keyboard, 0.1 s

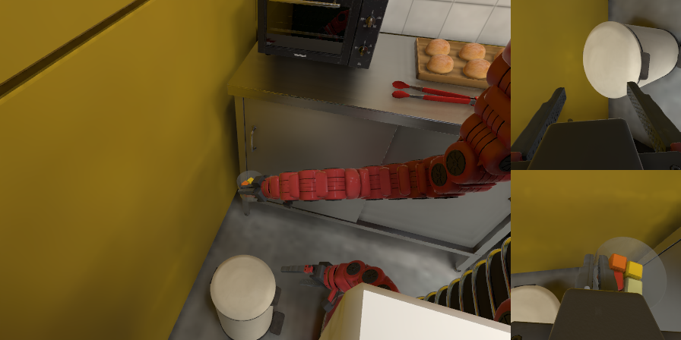R -52 805 639, -61 64 46, 52 -11 85, 6. L 111 934 393, -66 68 32, 67 72 -16, 80. Camera 1509, -1 74 67, 100 1 0

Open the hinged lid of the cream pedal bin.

R> f10 x6 L> f9
